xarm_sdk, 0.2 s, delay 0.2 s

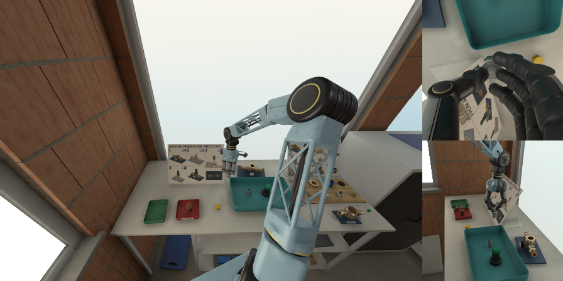R 612 -184 180, -5 3 -100, -81 58 6, 11, tips 0 -19 176, 30 8 177, 0 15 179, -30 4 177. Camera 23 171 858, 78 -30 -55, -36 -93 0
arm.set_servo_cartesian([612.5, -183.7, 179.6, 176.6, 0.0, -125.7])
arm.set_gripper_position(60)
arm.move_thumb(0.0, -18.7, 176.0)
arm.move_index(30.3, 8.4, 177.2)
arm.move_middle(0.0, 15.4, 179.0)
arm.move_ring(-30.3, 4.2, 177.3)

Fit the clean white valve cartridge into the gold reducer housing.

arm.set_servo_cartesian([630.7, -282.2, 191.0, 176.8, -0.2, -125.7])
arm.set_gripper_position(0)
arm.move_thumb(0.0, -14.5, 174.7)
arm.move_index(30.3, 8.3, 177.2)
arm.move_middle(0.0, 9.6, 176.8)
arm.move_ring(-30.3, 4.5, 176.6)
